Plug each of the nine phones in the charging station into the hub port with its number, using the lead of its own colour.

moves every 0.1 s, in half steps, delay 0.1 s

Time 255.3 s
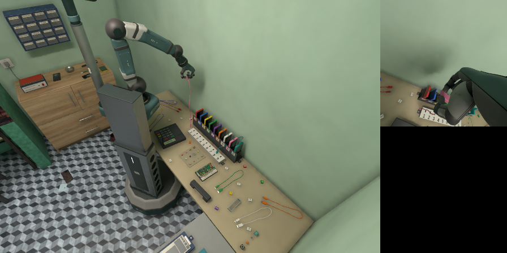C546 R497691550479598499592520533004t519533606i518558608m507546563e412592504

R505476485497512510500
R506490483
R508504481498500498500
R510518479497496494500
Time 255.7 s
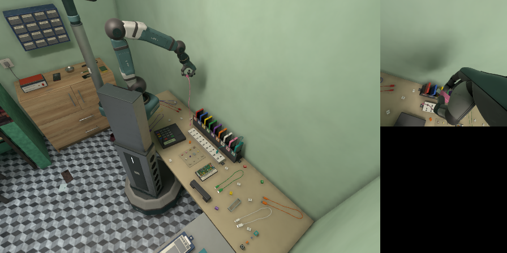C546 R498686547473596499593526526004t519533606i518558608m507546563e412592504

R514526478497494492500
R519532474497494490500
R523538469495494490500
R525544467495494490500t500512495i503487492
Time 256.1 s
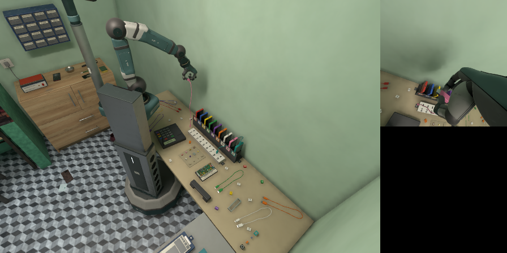C546 R501691543478597496593522529004t519533606i518558608m507546563e413592506

R527546467495494490500t500515493i503485490
R530548465493494491500t501517491i504483488
R530550463493494489500t501520489i504481486
R532554458493494487500t502522488i505479484
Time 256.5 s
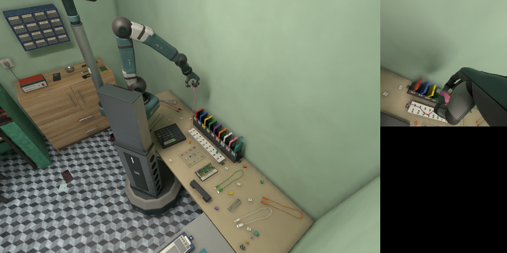C546 R507701536485598491593517532004t519533606i519558608m507546563e421592509

R534558456490492485500t502523486i505477482
R537564454488490483500
R537568450488490481500
R539572448486490479500
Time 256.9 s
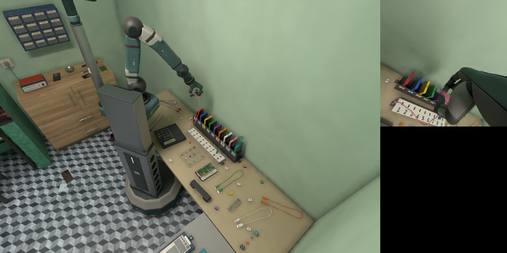C546 R514714527496599484592510537003t519534606i518559608m507546563e434593511

R539572448486490477500
R539572448483490476500
R539572448481490476500
R539574448481492476500
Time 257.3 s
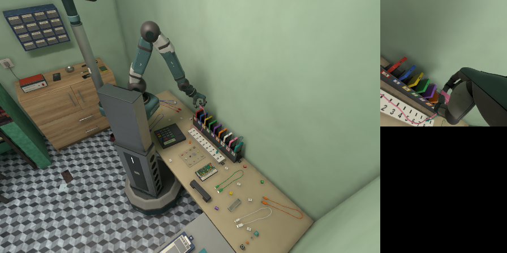C546 R523730515513596473590500543003t520535606i519559608m507546563e455599511

R539574450479492474500
R537576452479492476500
R531578452480494478500
R527582455480494480500
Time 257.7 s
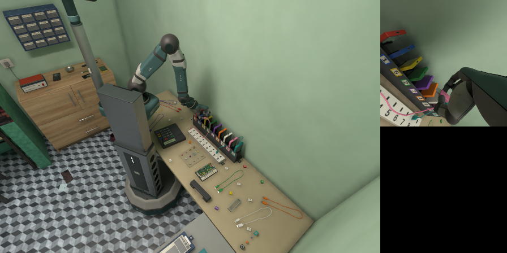C546 R532746504531587461587492549003t520535606i519559608m507546563e479614508

R526584457480494482500
R524584457480496484500
R520586460480498484500
R520586462480498486500
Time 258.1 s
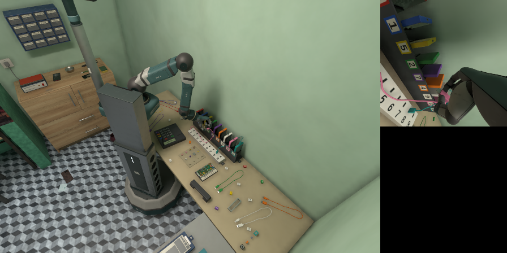C546 R538764494543575450583488554003t520535606i519559608m507546563e496636502

R520586464481498488500
R519580468483498490500t501522488
R518574476485498492500
R515560490491498495500
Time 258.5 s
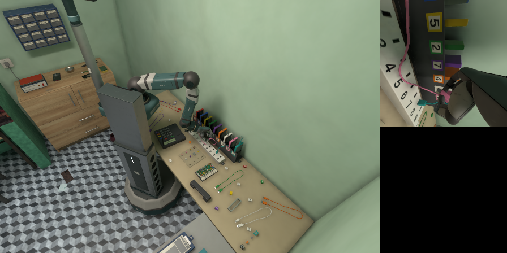C546 R543782486550563441581489557003t519535606i519559608m507546563e505661497

R512550503496498496500
R511538509500498498500t501520489i505478483
R509530509500498500500t500517492i504481486m500500499
R507520505t499513495i503484489m500500498
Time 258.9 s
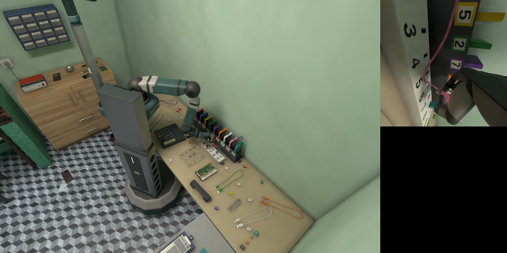C546 R546793485553559439580489559003t519534606i519559608m507546563e506674496

R502510504t499509497i503487492
Rm500499500
Rm500500501
R500500500
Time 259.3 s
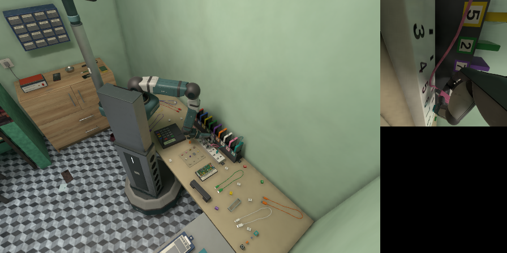C546 R547796486553559440580489559004t518533607i518558608m507545561e506677497

hold
hold
hold
R500508502495496509500
R500514504491494513500t500509496i502489493
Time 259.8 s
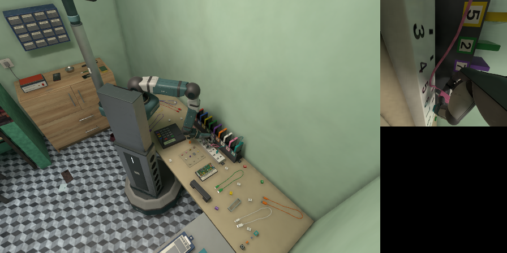C546 R547796486553559439580490560004t518533607i518558608m507546562e506677497

R500512502495496509500
R500506502498498504500i502490493
R500504500t500508496
R498504500t500509496i502489493
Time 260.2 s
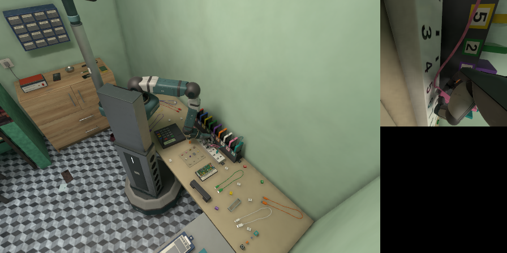C546 R547798486551560439578497562004t518533607i518558608m507546562e506676498

R496504502t500508497i502490494
R492502503
R490502503t501510496i503489493
R492502503t501512495i503487492
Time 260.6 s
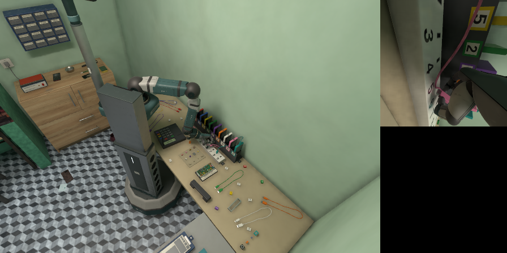C546 R546798487551560439578496562004t518533607i519558608m507546562e506676498

R492504501t501514494i502486491
Rt502515492i501484489
Rt502517491i503483488
Rt502517491
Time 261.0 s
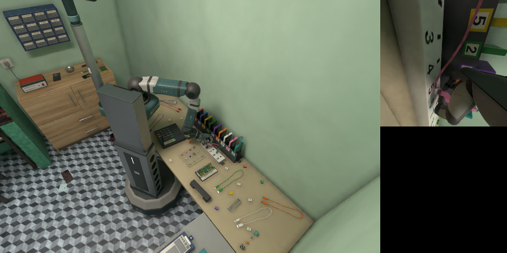C546 R545798487551560439578496562004t518533607i520559608m507546562e506677498

Ri503482488
R494504503502502500500
R494504505506502499500
R497506506508502497500
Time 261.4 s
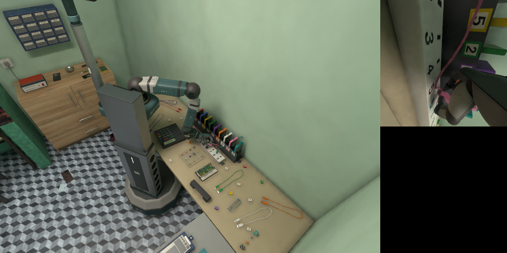C546 R545798487551561439579495561004t518533607i518559608m507546562e506677498

R495506507508502497500
R493506507508504497500
R495506507506502499500
R494506505504502500500
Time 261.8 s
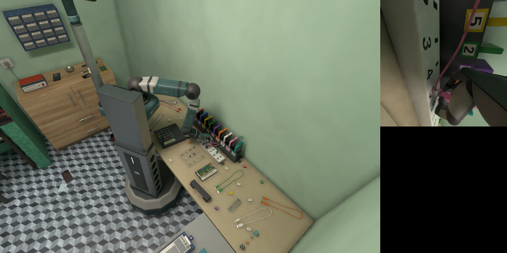C546 R545799488551563441580490559004t516533607i518559608m507546562e506678498

hold
hold
hold
Rt505518490
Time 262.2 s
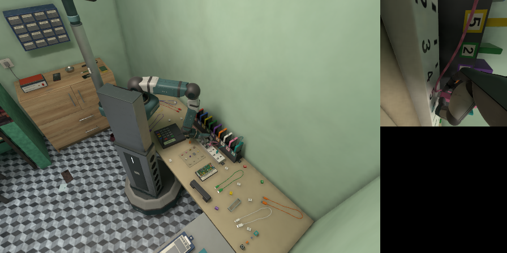C546 R545799488551563442580489559004t516533607i518559608m507546562e506678498

Rt505520488i504481486
R498506500t506522487i505480485
R498508500502502502500
R498510500513508511500
R498510500522512516500
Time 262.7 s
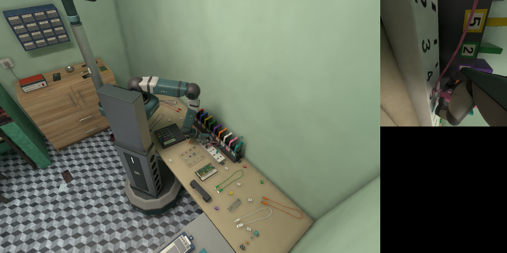C546 R545799488550565443581489558004t516533607i518559608m507546562e506676498

R496512500504502504500
R496512500481490488500
R496512500467484475500t505523485i505479486
R496514500467486473500
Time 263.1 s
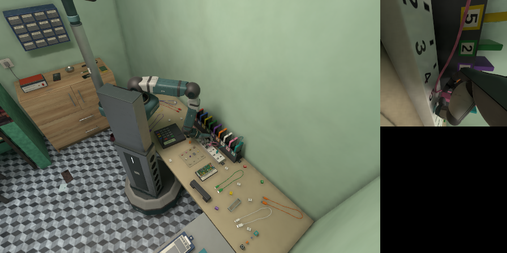C546 R545800488549565443581489557004t516533607i518559608m507546562e506678498

R498512500493496495500
R500510498520508518500
R500510498520510518500
hold
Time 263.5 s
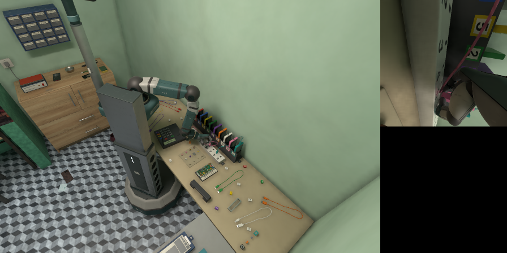C546 R544800488553562441580489560004t515533607i518559608m507546562e506680498

hold
R500504498t506522486m500499501
R500498498t504517490i503485490m500499503
Rt503505497i501497496m500498507
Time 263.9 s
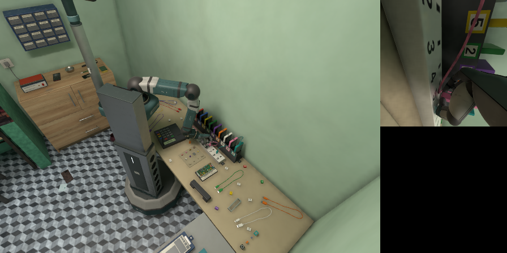C546 R544800488551563442580489559004t515533607i518559608m507545562e506679498

R500498498t502497499i499505499m500501508
R500486498t503495500i499507500m500499509
R504470496i498506500m500500508
R503464494i499503500
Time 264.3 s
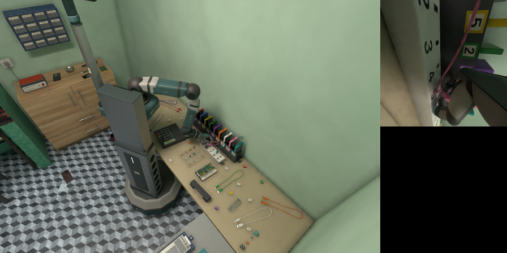C546 R544799488551563442580489559008t517531606i518563607m507544571e506678498

R503468494500502500500t500500499m500500501
R502482496t499501499i500499500
hold
hold
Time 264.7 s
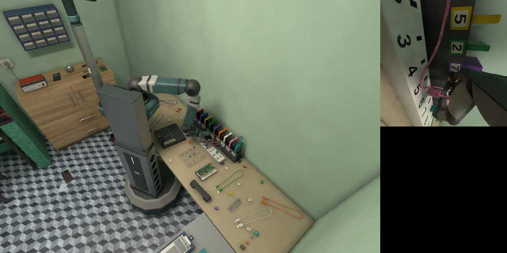C546 R545792487550564442581489558011t517529606i517565607m507544574e506671498

R501494494500502500500t500505500i500495500
R503490488
R503492490500502500500i500495500
Ri500495500
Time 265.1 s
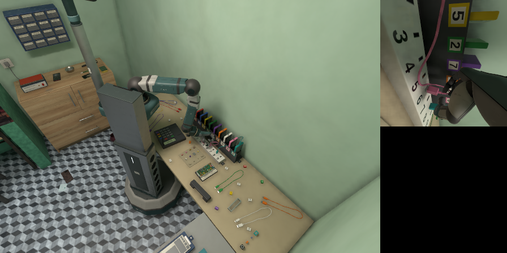C546 R545791486550564441581489557005t517533606i518561608m507543574e506670497

R500500500t500501500i500495500
Rt500502500i500495500
R498504500t500503500i500495500
R498508502t500503500i500495500
